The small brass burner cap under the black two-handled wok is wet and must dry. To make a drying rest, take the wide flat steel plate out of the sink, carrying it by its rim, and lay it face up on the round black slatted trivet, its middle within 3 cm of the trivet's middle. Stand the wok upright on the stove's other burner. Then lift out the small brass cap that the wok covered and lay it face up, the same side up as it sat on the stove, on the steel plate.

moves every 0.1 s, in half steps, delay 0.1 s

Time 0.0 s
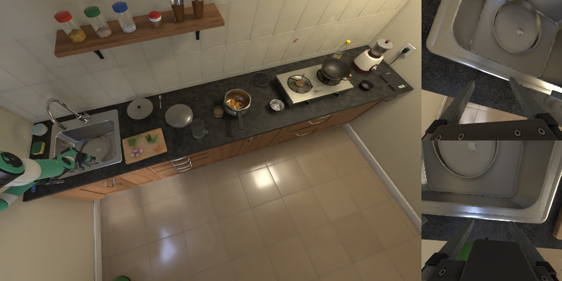C565 R285789336500600500596500529080e315685304 L239793315500597526572482567080e240691255

hold
R501500504502502500500 L499498496502500500500
R500498512506504503493 L498496489506498499500
R503496529511508504500 L492488474514496501500
R506492548519512507487 L488476455522494500500
R508488567525516511500 L483460436530490501500
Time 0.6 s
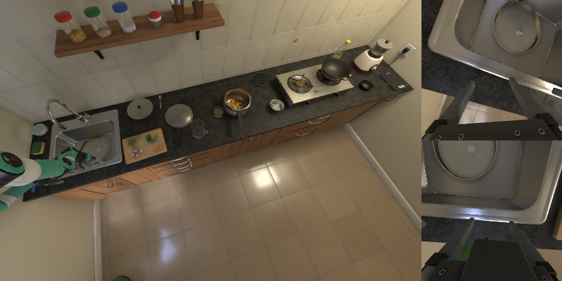C565 R286789338499600502596500528076e316685303 L239792314500596529571480567080e240691252

R510482579530520512493 L480444419534488502500
R513474588534522514500 L478432411534484504500
R516466590536524513493 L477422404532482504500
R520458593536524513500 L479416403530480503500
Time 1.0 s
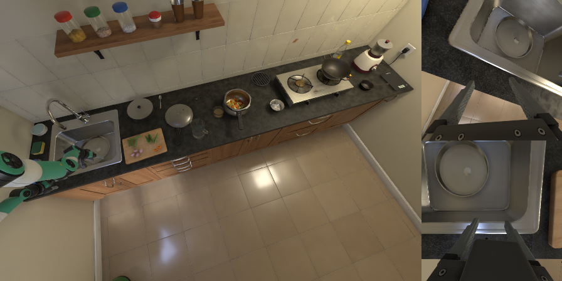C565 R287787349494598517598503519060e319687302 L236785302497590544568470567080e241688231

R522452591536524513492 L481412401528478505500
R524446594536524513500 L485408402524476504500
R528440592536526513493 L489408403521474506500
R530434591534526512500 L495408406517472505500
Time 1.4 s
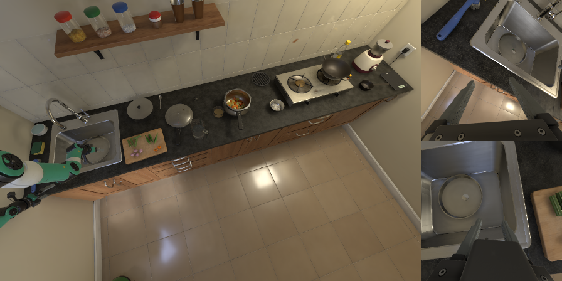C565 R290780363490593536599508507045e324688299 L233772287490583556561461569080e247677210

R533432585533524510497 L500414409515472505500
R530438572527520507500 L504426421511474504500
R525452555521516506500 L505444440508480503500
R516468535 L505464462
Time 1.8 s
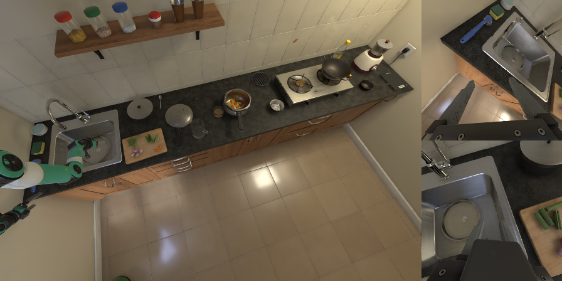C565 R295770377491584553599514495035e326689297 L233758273479577560551456574080e259664198

R509484520508506501500 L502482480
L499492492502496500500
hold
R500498500 L500500498
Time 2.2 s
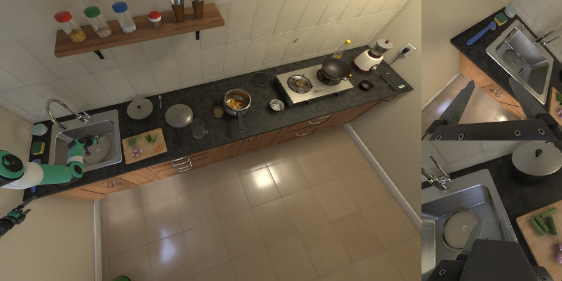C565 R297766381492581558598516492035e327689297 L233753268476576560548455576080e263659195

hold
hold
hold
hold
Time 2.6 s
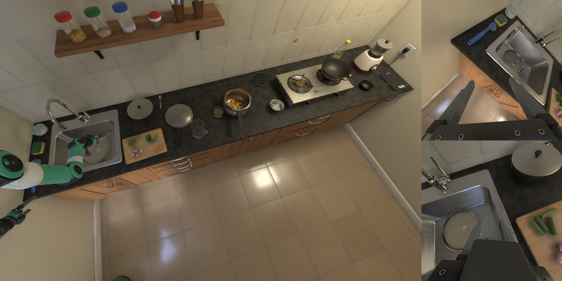C565 R297765381492581558598516492035e327689297 L233753268475576560547455576080e264659195

B501498505
B503493517
B506487533
B509481549
B512477561
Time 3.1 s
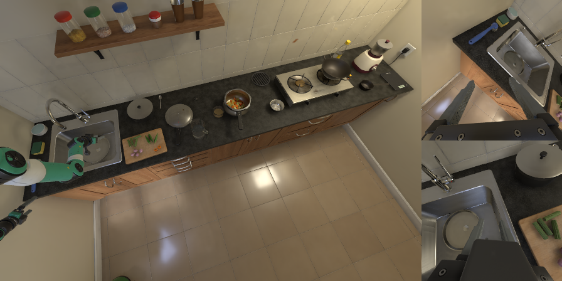C565 R293765384489581558599516496035e328689300 L236753267472576559543455578080e269659196

B514474568
B514473570
B513474568
B512477561
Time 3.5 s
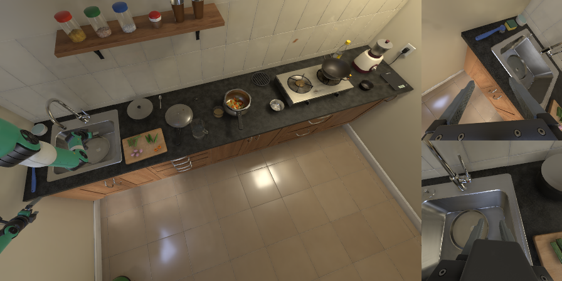C565 R279765391479581555598515515035e329689316 L245753266462576553528455585080e291659202

B510481550
B507487535
B504493518
hold
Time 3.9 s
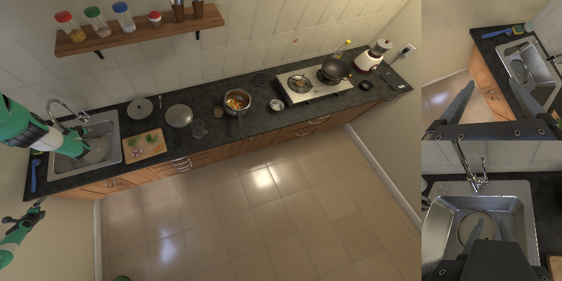C565 R267765396471581551594515530035e327689329 L252753266454576546514455588080e307659210

hold
hold
hold
hold
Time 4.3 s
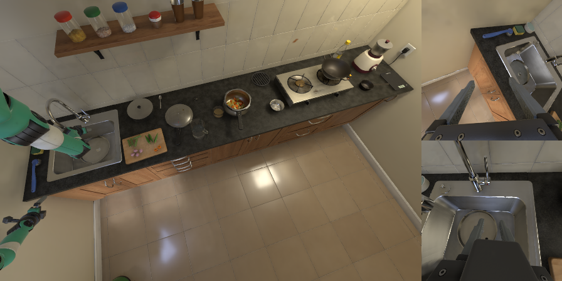C565 R266765396470581551594516531035e327689329 L252753266454576546514455588080e308659211

R500502500 L500502500
R500510500e500510500 L500510500e500510500
R500520500e500520500 L500520500e500520500
R500532500e500534500 L500532500e500532500
R500542500e500544500 L500544500e500544500
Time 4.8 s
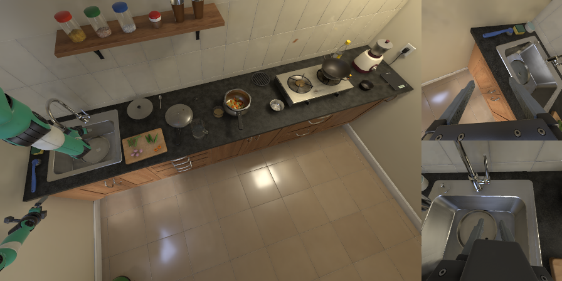C565 R266767396470581551594516531035e327690329 L252755266454576546514455588080e308660211

R500554500e498550502 L500554500e500554502
R500566500e495554503 L500566500e497562504
R500568500e495556503 L500566500e497562504
R500564500e498556502 L500562500e498560502
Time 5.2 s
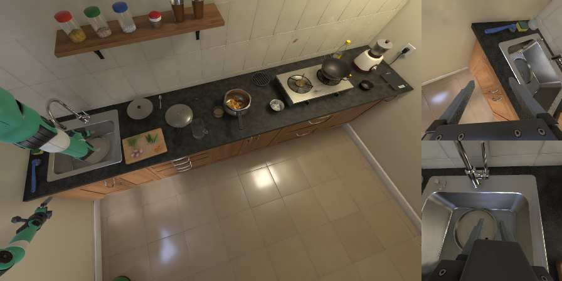C565 R266776396470581551594516531035e327697330 L252764266454576546514455588080e308668211

R500558500e500556500 L500558500e500558500
R500556500e500556500 L500556500e500558500
R500558500e500556500 L500558500e500558500
R500556500e500558500 L500556500e500556500
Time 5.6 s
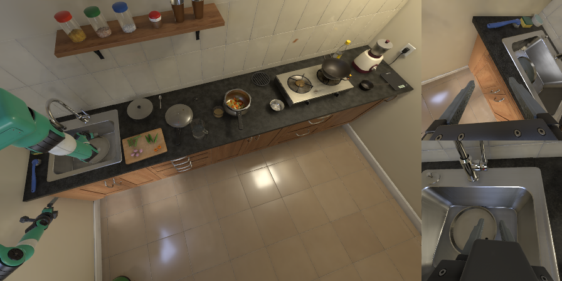C565 R266785396470581551594516531035e327706330 L252773266454576546514455588080e308677212

R500558500e500558500 L500558500e500558500
R500556500e500558498 L500556500e500556500
R500558500e500558500 L500558500e500558500
R500556500e500558498 L500556500e500556500
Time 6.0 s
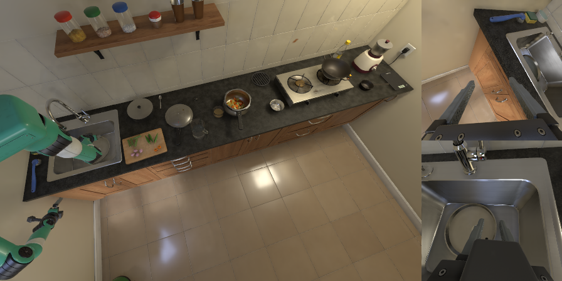C565 R266795396470581551594516531035e327715330 L252783266454576546514455588080e308686212

R500558500e500558500 L500558500e500558500
R500560500e500558500 L500558500e500558500
R500558500e500558500 L500558500e500558500
R500558500e500558500 L500558500e500558500
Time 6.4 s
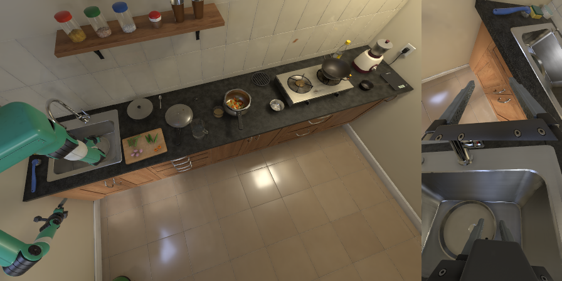C565 R266804396470581551594516531035e327724330 L252792266454576546514455588080e308695212

R500556500e500558498 L500556500e500558500
R500556498e502558498 L500556500e500556500
R500558500e500558500 L500558500e500558500
R500558500e500558500 L500558500e500558500
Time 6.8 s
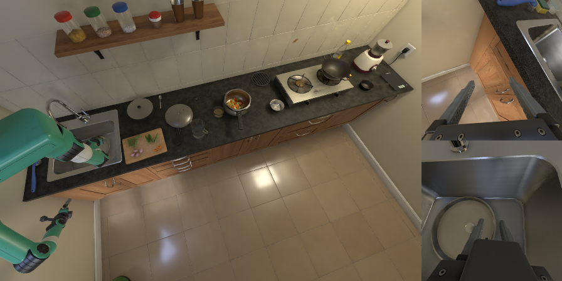C565 R266813396470581551594516531035e327733330 L252801266454576546514455588080e308704212

R500556500e500558500 L500556500e500558500
R500556500e500558500 L500556500e500558500
R500558500e500558500 L500558500e500558500
R500554500e502558498 L500554500e500556498
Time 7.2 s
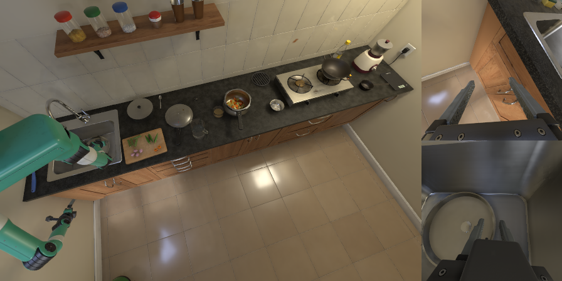C565 R266822396470581551594516531035e327742330 L252810266454576546514455588080e308713212

R500546500e505560497 L500546500e503550496
R500536500e505550495 L500534500e505540497
Re505532497 L500522500
R500512500 L500512500
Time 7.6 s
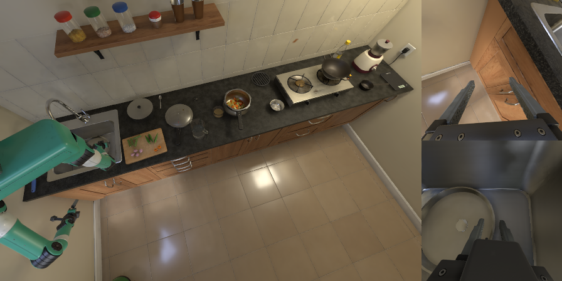C565 R266829396470581551594516531035e327751329 L252817266454576546514455588080e308721211

hold
hold
hold
hold
R502518502500500500492
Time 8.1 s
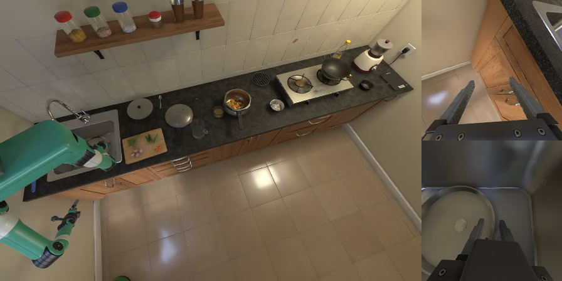C565 R266830396470581551594516531035e327753329 L252817266454576546514455588080e308723211

R504534503500500500489
R504542503
R502538500
R498532500
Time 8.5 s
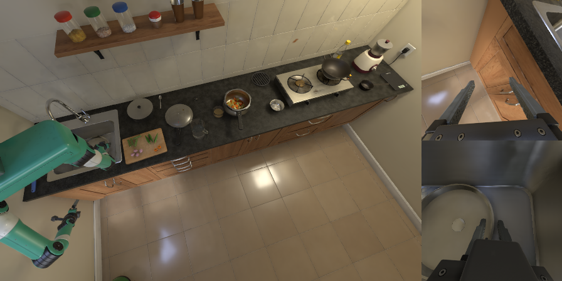C565 R267833396470581551594516531024e326753331 L252818266454576546514455588080e308723211

R496530499500500500495
R494528499
R494526497
R496520497
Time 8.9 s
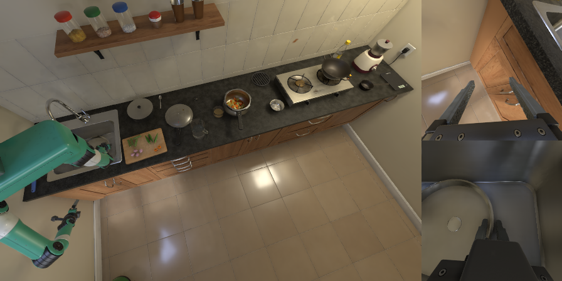C565 R266838396470581551594516531019e322752333 L252818266454576546514455588080e308723211

hold
hold
hold
hold
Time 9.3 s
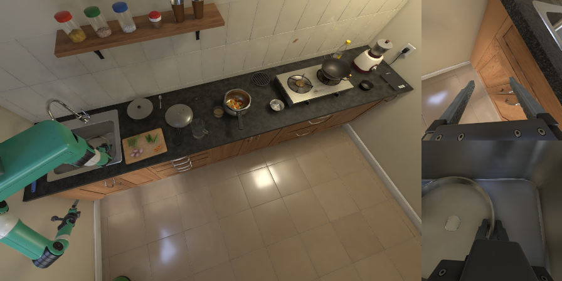C565 R266840396470581551594515531019e320751335 L252818266454576546514455588080e308723211

hold
R500504500498500500481
hold
hold
hold
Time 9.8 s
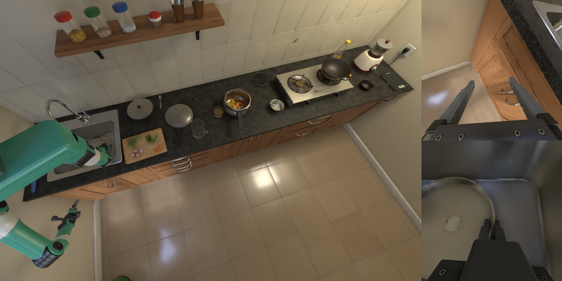C565 R266840396470581551594516530009e320751335 L252818266454576546514455588080e308723211

R503494494497500504500
R505474493493500515500
R506452489491500525500
R506436487490498533500
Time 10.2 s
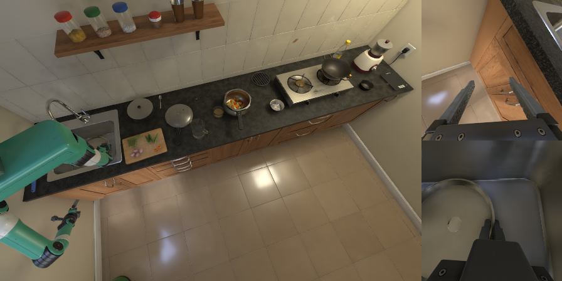C565 R265839396467580550593521529008e322752334 L252818266454576546514455588080e308723211

R506430487490498535500
R502428488489498537500
R499442492493500529500
R499460496496500520500
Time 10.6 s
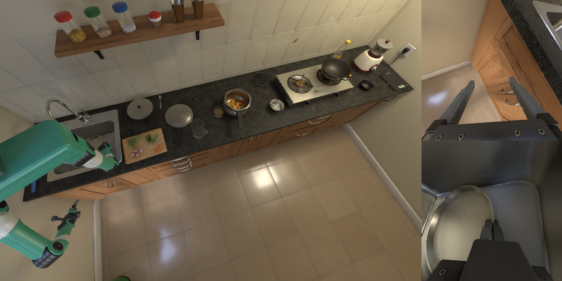C565 R267830393453576544588539527005e333754327 L252818266454576546514455588080e308723211

hold
hold
R498494500499500506500
R498496500
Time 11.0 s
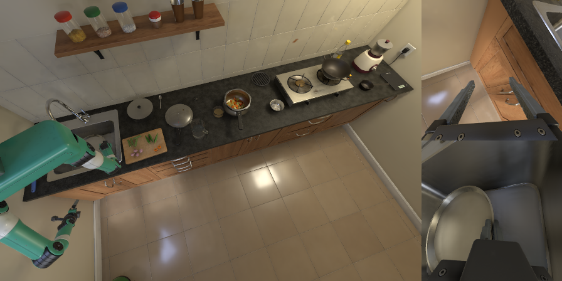C565 R267825393447573543585545527005e336755324 L252818266454576546514455588080e308723211

hold
hold
hold
R498496500 L500498500
R498488500e500490500 L500490500e500490500
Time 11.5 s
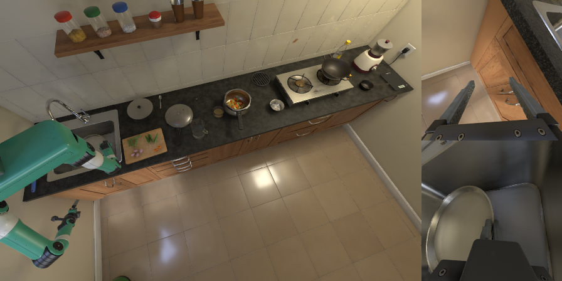C565 R267825393446573543584546527005e336755324 L252818266454576546514455588080e308723211

R498476500e500480500 L500478500e500478500
R500464500e500464500 L500466500e500464500
R500450500e500454498 L500452500e500452500
R500438500e503446496 L500440500e502442498
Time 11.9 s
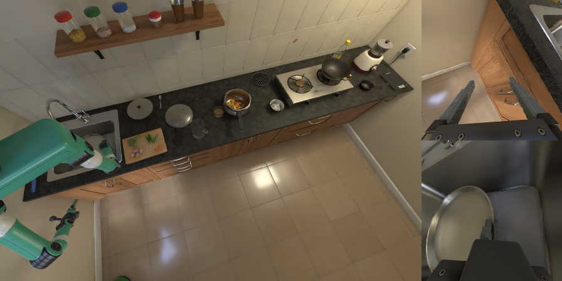C565 R267821393446573543584546527005e336752324 L252814266454576546514455588080e308720211

R498430500e503444494 L500432500e505436497
R498432498e503444496 L500434502e502438498
R498436498e502444498 L500438502e500440498
R498440500e500442498 L500442502e500442500
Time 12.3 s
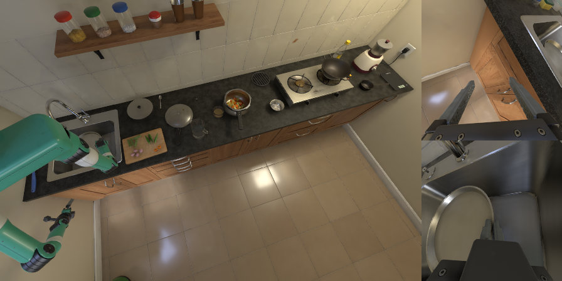C565 R267811393446573543584546527005e336744324 L252804266454576546514455588080e309711211

R500440500e500442498 L500442500e500442500
R500440500e500442498 L498440500e500442500
R500442500e500442500 L498444500e500442500
R498442500e500442500 L500442500e500442500
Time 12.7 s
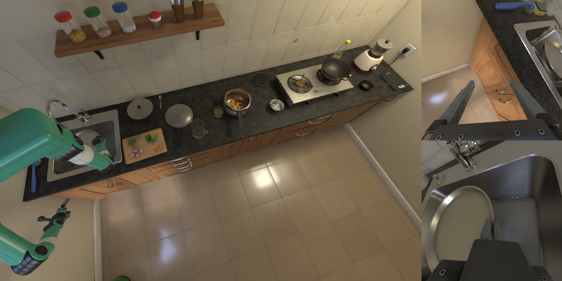C565 R267802393446573543584546527005e336735323 L252794266454576546514455588080e309702211

R498440500e500442500 L500442500e500442500
R498442500e500442500 L500444500e500444500
R498442500e500442498 L500444500e500444500
R500442498e500444498 L500444502e500444500
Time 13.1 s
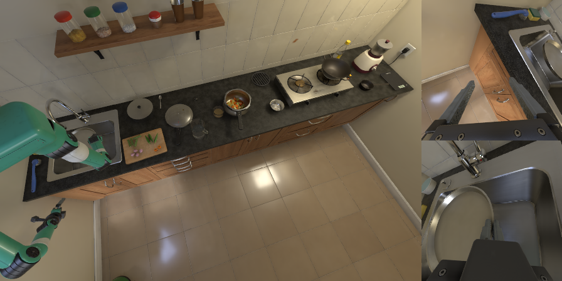C565 R267793393446573543584546527005e336726323 L252785266454576546514455588080e309692211

R500440500e502444498 L500442502e500444500
R500442500e500444498 L500444500e500444500
R498444500e500444500 L500446500e500444500
R498444500e500444500 L500446500e500446500
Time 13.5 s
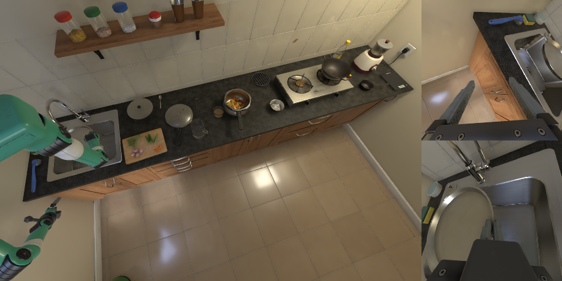C565 R267784393446573543584546527005e336717323 L252777266454576546514455588080e309684211

R498444500e500444500 L500446500e500446500
R498446500e500444500 L500448500e498448502
R500452500e498444502 L500456500e495452503
R500464500e498454502 L500466502e495462503
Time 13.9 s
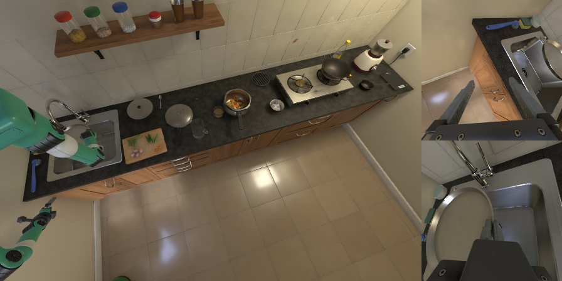C565 R267775393446573543584546527005e336708324 L252768266454576546514455588080e309675211

hold
R498490498
hold
hold
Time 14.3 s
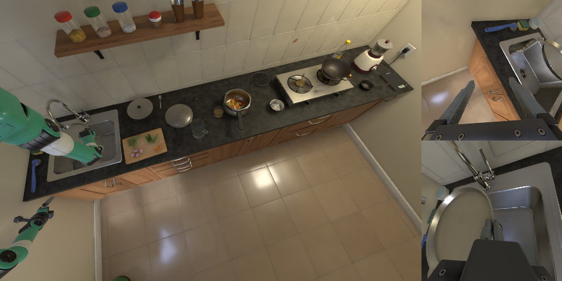C565 R267772393446573543584546527005e336702324 L252765266454576546514455588080e308671211

hold
hold
R520490500499508504500
R545484500499518504500
R577476500499530504500
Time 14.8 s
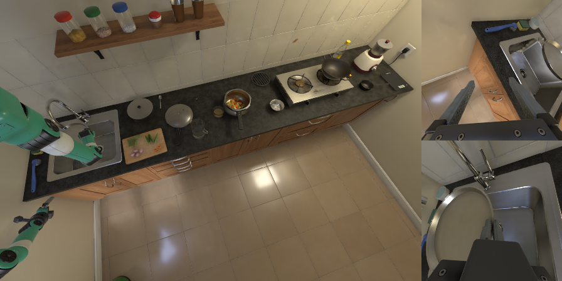C565 R267772393446573543584547526005e336702324 L252765266454576546514455588080e308670211

R600472498499536504500
R616468497499542504500
R623464496499546504500
R627462496500548502500
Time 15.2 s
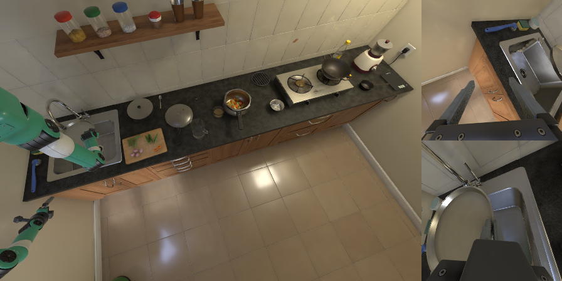C565 R281768393454572552587548511005e343702315 L252765266454576546514455588080e308670211

R629462497500548502500
R631462497500548502500
R631464495500548502500
R631464495500548502500
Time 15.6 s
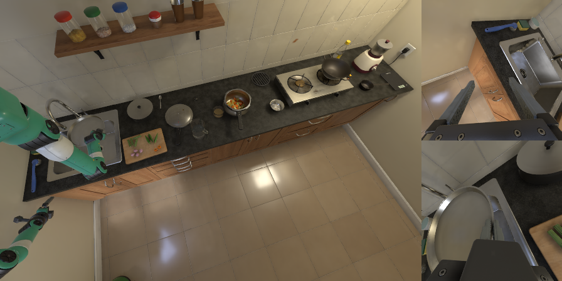C565 R301763392468572561587548488005e349701303 L252765266454576546514455588080e308670211

R631464495500548502500
R631464495502548502500
R631464495502548502500
R631464493502550502500
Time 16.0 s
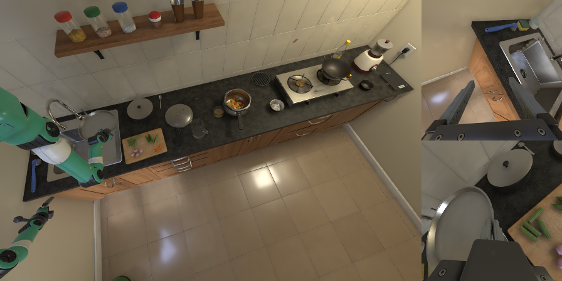C565 R321757392485573567581548466005e348698294 L252765266454576546514455588080e308670211

R634464492500550500500
R634462492500550500500
R632464491500548500500
R627464492502546500500
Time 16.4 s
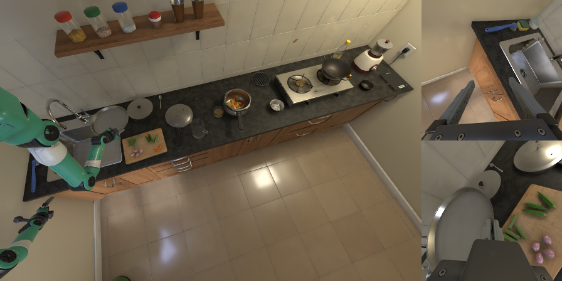C565 R342752391503573568569548445005e340696289 L252765266454576546514455588080e309670211

R619466493502542500500
R599472493502536500500
R576478495502528500500 L500500500
R545486496
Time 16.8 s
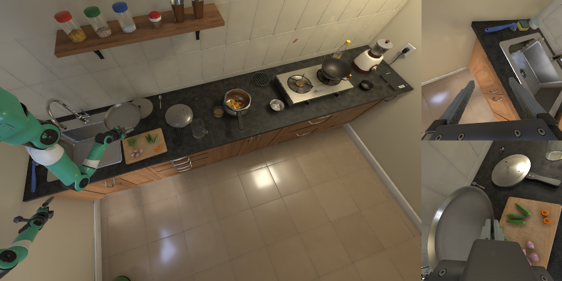C565 R361747390519573566554548431005e332697291 L252765266454576546514455588080e308670211

hold
R508496501
hold
R502498502504500501500
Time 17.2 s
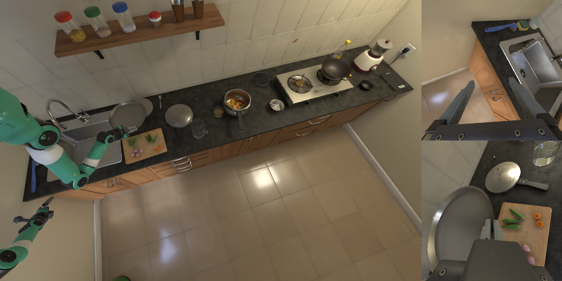C565 R367745389524573564549548427005e330697293 L252765266454576546514455588080e308670211

hold
hold
R498498500
hold
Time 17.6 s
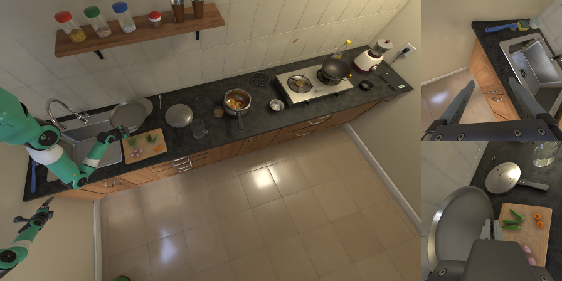C565 R367745389524573564549548427005e330697293 L252765266454576546514455588080e308670211

B499499500
B497496501
B494493502
B492490503
B490488504
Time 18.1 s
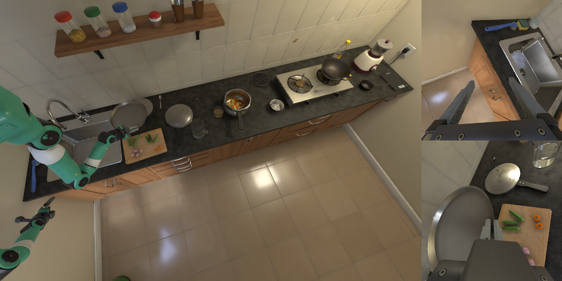C565 R369745389524573564549548428005e332697293 L255765266453576546513455588080e310670211

R500498502 L500500500 B487485505
B485482506
B482479507
B480477508
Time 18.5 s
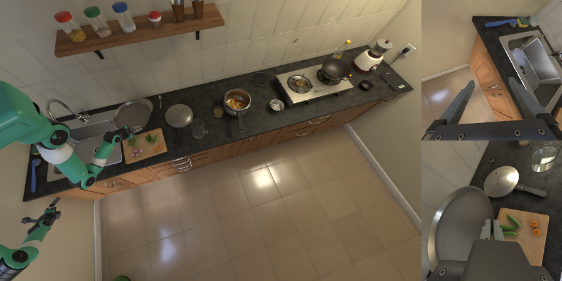C565 R376745390523573565550548428005e340697293 L264765265453576545512455588080e319670211

B478474508
B477471509
B475469510
B472467511
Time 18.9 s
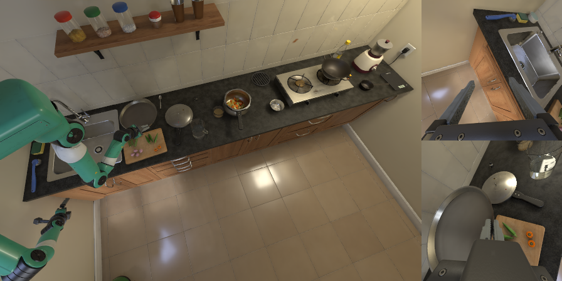C565 R388745392521573565552548430005e354697294 L279765265452576544510455589080e335670212

B470464512
B468462512
B467460513
B465458514
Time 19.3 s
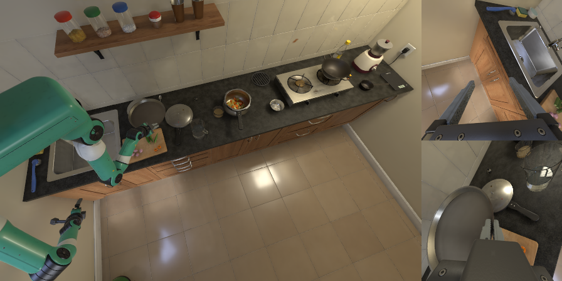C565 R405745395519573566555548431005e373697296 L300765264450576542507455589080e357670213

B464455515
B462453515
B460452515
B459450516
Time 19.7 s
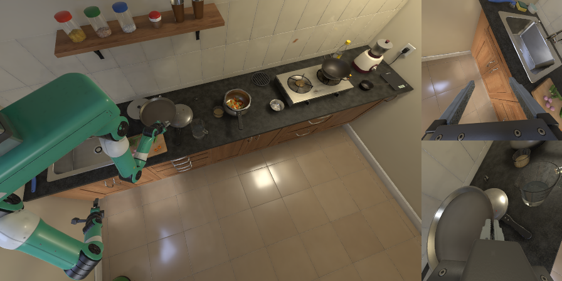C565 R424745400516573567558548434005e397697300 L326765264448576540503455589080e384670216

B458448517
B456447517
B455446517
B454445518
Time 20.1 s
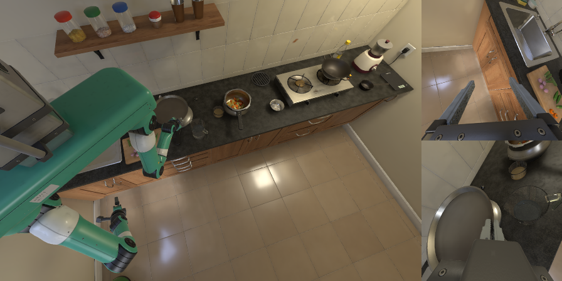C565 R447745407513573568561548437005e424697305 L355765266446576537498455589080e416670221

B454443518
B453442519
B452441519
B451441519
